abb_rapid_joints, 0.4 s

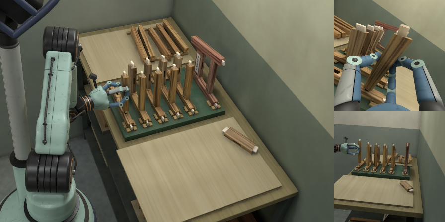R joints -71 48 127 61 -92 85, 344 390 199, 99 17 -2, 17 -99 1, 21, tips 0 -28 146, 6 13 140, -6 13 140. Torso joints 308. Base. Camera -34 -730 1315, 31 62 -72, 92 -39 7
MoveAbsJ [-70.6,48.5,127.5,60.5,-92.5,85.1], vmax, fine, tool0;
g_MoveTo 21.2;
Set_thumb [0.0,-28.0,145.9];
Set_index [5.7,12.7,139.8];
Set_middle [-5.8,12.6,140.1];
Set_torso [307.9];
Set_base [0.0,0.0,0.0];

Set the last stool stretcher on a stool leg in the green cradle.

MoveAbsJ [-70.5,49.8,126.8,60.4,-92.8,85.7], vmax, fine, tool0;
g_MoveTo 6.1;
Set_thumb [0.0,5.0,129.0];
Set_index [-10.8,-5.9,125.0];
Set_middle [11.2,-6.9,124.3];
Set_base [0.1,0.0,0.0];
